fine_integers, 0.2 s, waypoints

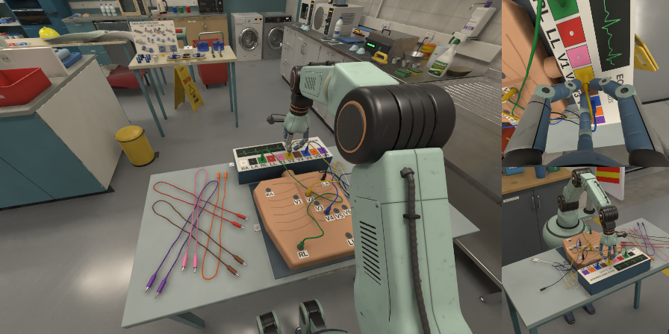R 565 -85 126, 0 0 -100, 71 -71 0, 16, tips 0 -15 147, 14 8 147, -14 8 147. Base. Head -13 46. Camera 56 192 587, 68 -16 -72, -22 -97 0
56477,-8476,12573,-29024,-11977,-12,1602,0,-1529,14676,1443,814,14661,-1416,780,14674,0,0,0,-2245,7988

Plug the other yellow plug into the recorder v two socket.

56488,-8461,12583,-29033,-11980,-21,734,0,-1036,14676,1049,618,14662,-922,585,14675,-7,2,0,-2234,7992
